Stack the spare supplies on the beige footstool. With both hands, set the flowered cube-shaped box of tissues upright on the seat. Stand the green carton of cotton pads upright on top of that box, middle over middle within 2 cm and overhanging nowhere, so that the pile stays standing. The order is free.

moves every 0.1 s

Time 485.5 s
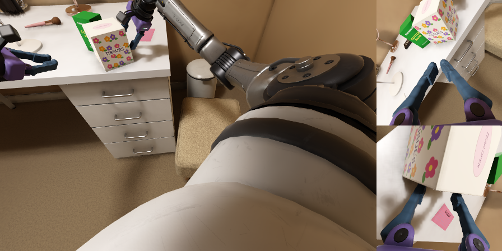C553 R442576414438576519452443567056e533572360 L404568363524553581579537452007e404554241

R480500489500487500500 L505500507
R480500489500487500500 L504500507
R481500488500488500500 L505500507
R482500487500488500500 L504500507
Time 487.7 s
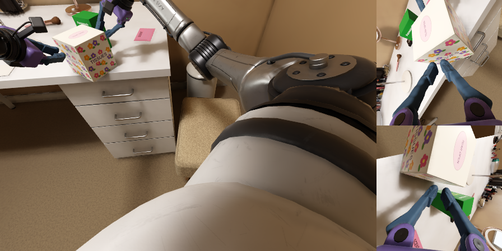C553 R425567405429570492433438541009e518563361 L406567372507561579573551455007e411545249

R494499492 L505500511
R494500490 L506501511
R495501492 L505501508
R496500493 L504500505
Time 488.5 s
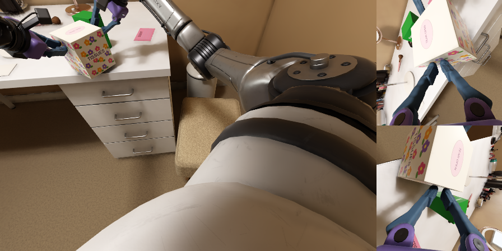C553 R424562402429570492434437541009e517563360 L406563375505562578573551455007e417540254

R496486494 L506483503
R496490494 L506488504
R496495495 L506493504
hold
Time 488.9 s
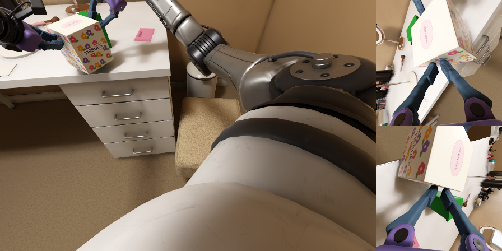C553 R424559402429570492434438541009e516560361 L407560375505562578573551455007e417538254

hold
hold
R500500493 L510498503
R506500492 L515498502501502500500
R514501490499500501500e512513499 L523499500
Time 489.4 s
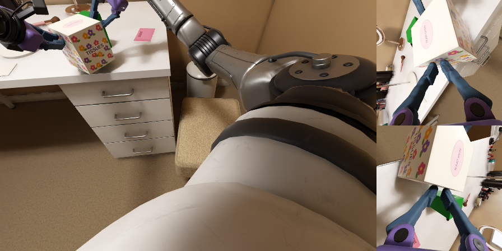C553 R426559402429570492434437541009e518561361 L408559375505562578573551454007e417538254

R521501487499501501500 L529500498501502499500
R529502486499501500500 L537500497501503499500
R536502484499501500500 L544500495500504500500
R540502483499502501500 L548499494500504500500
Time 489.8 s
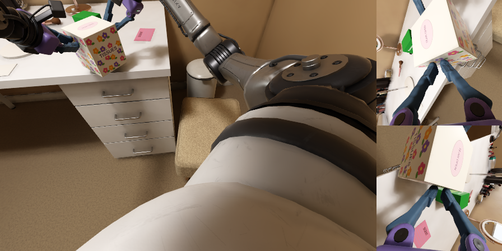C553 R440559398428570495436437544009e531568361 L421560372507563578571551452007e413541251

R541501482499502501500e539516495 L549499494500504500500e502507501
R542502482498501500500e538514493 L550500494500505499500
R542503483498501500500e540511492 L550500494501505499500
R542502483499501500500e540509490 L550500494501505500500
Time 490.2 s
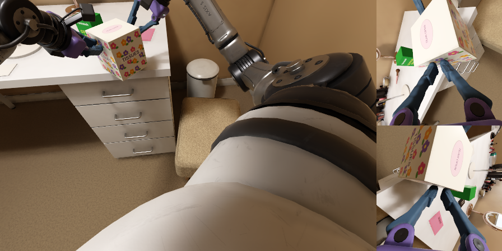C553 R459559393427569498439437548009e549574359 L439560368511563577568552448007e413544250

R542502483499501500500e539509487 L550500494500504500500
R542502483498502501500e538510484 L551500494500504499500
R542503482498502501500e533512482 L551500493500505499500
R541503482498501500500e527515480 L550501493500505499500
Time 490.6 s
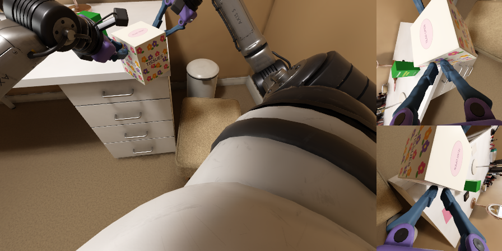C553 R479560388427568501442437551009e566578352 L458561364515564576565551444007e416544252

R539505483498501500500e520517479 L548502494500505499500
R534511483499502500500 L544508494500505500500
R528518483499502500500e519519473 L538515493500504500500
R521526483498502500500e521517470 L531523493501505499500
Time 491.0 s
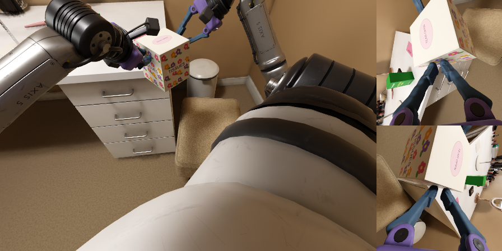C553 R496564383427568505445437555009e575586342 L474564360518565574562551440007e420546255

R514532483498502501500e515521467 L524531494501505499500
R507539483499502501500e508526463 L517538493500505499500
R503544483499502500500e504527461 L513542493500505499500
R502546483499502500500e502525458 L511544493500505499500
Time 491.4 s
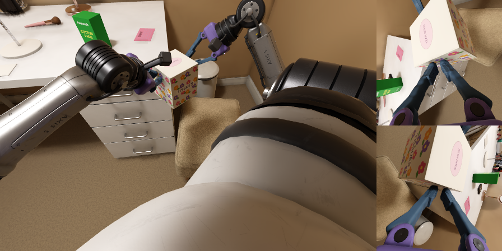C553 R502580377427567508448437558009e580596326 L479580356522565573558551437007e419555252

R501547483499502501500 L511545493501504499500
R501547483499502501500 L511545493501504500500
R501547483498502501500 L511544493500505500500
R501546483498502501500 L511544493500505499500
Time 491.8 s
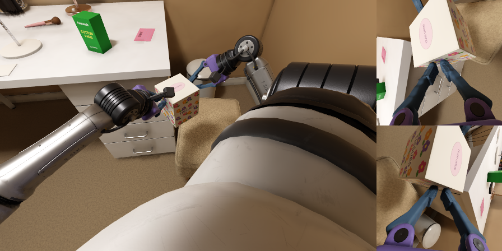C553 R505600372426567511452437561009e581604307 L480600353525566571554552433007e419565249

R501547483499502501500e497511459 L512544492500505499500
R500547484499502500500e494510460 L512544492500504499500
R500547484499502501500e494507462 L511544492501504499500
R500546483499502501500e494504463 L511544492501505499500
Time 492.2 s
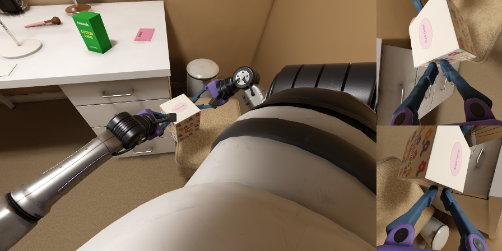C553 R507620367426566514455437563009e580607290 L481620349529566569550551430007e421574245

R501546483499503501500e493503466 L511544492500505499500
R501546484499503501500e492503469 L512544493500504499500
R500547484499503501500e491502473 L512544492500504500500
R500545485499503501500e490502476 L512542492501504500500
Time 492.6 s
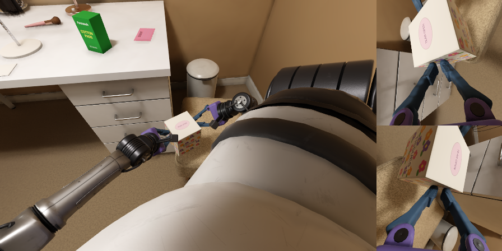C553 R510639361427566517459437566009e577608276 L483640345532567567546551427007e425581242

R500542485499502501500e489502480 L512540493501504499500
R499537486499502501500 L511534494500504499500
R498530489 L511526495500504499500
R497521491499501500500 L510517497
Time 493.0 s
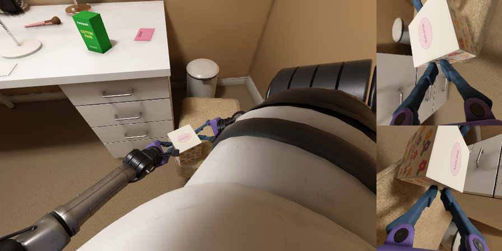C553 R512655357427565520462437568009e574608270 L484655342535567565542551425007e430585242

R495513494 L509510499
R495506495 L509504500
R495503496 L509501501
hold
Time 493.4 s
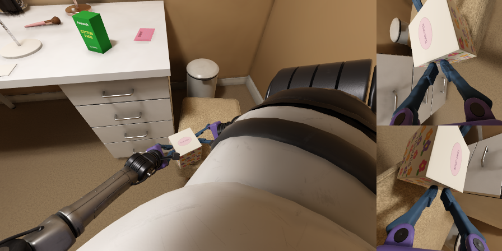C553 R512658356428566521463437568009e574608269 L484659341535567565541551425007e431586242

L508498501501501499500
hold
hold
R494502497 L508499501
R494504497 L508501501
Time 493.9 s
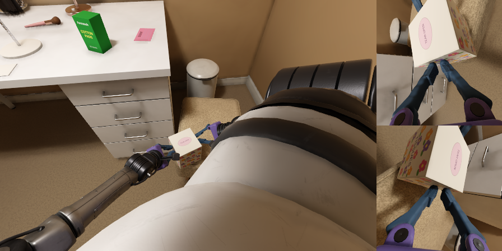C553 R512659356428566521462437568009e574608269 L484659341535567565541551425007e431586242

R494506497 L509504501
R494508497 L509505502e508497506
R494508497 L509506501e508496507
R494508497 L508505501e509498505
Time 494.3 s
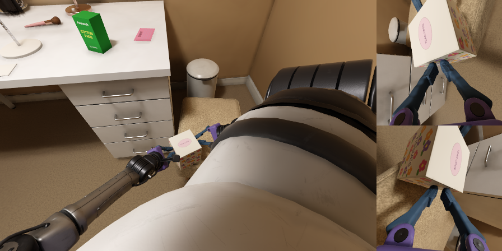C553 R512662356428566521462437568009e573609269 L484663341535567565541551425007e433585243

R494507497 L509504501e509500503
R494505497 L509503501e507501503
R493504497499499501500 Le506501502
hold
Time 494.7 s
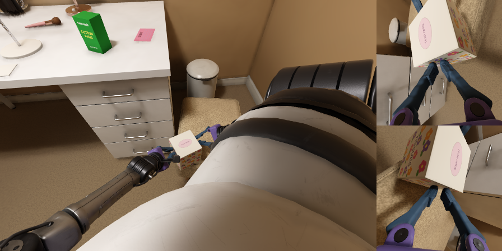C553 R512663357427565521463437568009e573609270 L484664342536567565541552425007e434585244

R493503496
hold
R494503496
R496503497
R500502499
R506501502 L507501500
R510497505 L505500499
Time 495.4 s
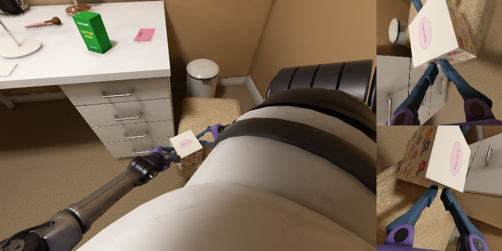C553 R514663357427565520463437568009e574609270 L486664342536566565541552425007e435585244

R509487505e505498502 L495496496
R506476503e506497499 L486492492
R503468502e508496498 L480488490
R501466501e509496499 L480486489
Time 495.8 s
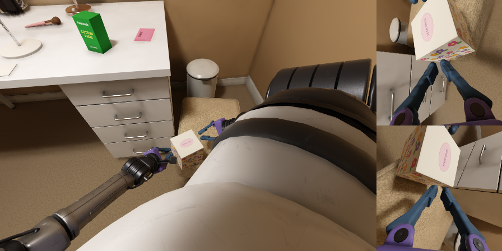C553 R516654358427565520463437568009e577607270 L481660339536566565541552425007e428585241

R500471500e507496500 L482489490
R499479500500500500540 L487492493
R496489498498500498540 L493495494
R492498496497501495540 L496496494
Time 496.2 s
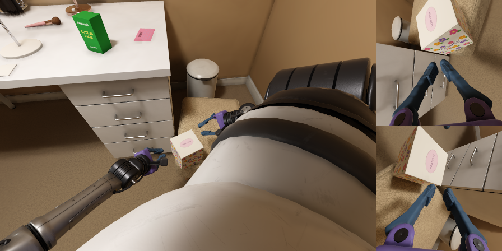C553 R516644358428567519462439569030e579606271 L475656335536567565541551425007e420584236

R486502493496501490526 L497495492
R482502490494501486500 L496495489
R481501489493502484500 L496494488
R481501488493502484500e486510516 L495493488
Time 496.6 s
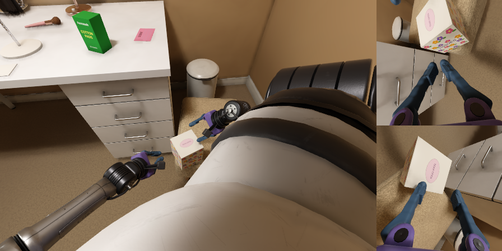C553 R509645354443581515453453575056e577608275 L473654331536566565541551425007e416585232

R480501488493502484500e482511519 L495493487
R480502489492502484500e480510522 L495493487
R480501489492502484500e479509525 L495493488
R480501488493502484500e482507530 L496494488
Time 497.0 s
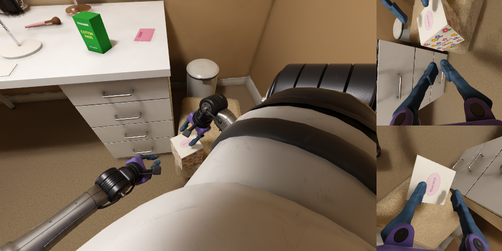C553 R500646349464593506447474580056e568613284 L471651325536566565541551425007e411585226

R481501488493502484500e485505536 L495494487
R481501488492502484500e483503538 L495493487
R481500488492502484500e478501538 L495493488
R481500489493502485500e474500535 L496493488
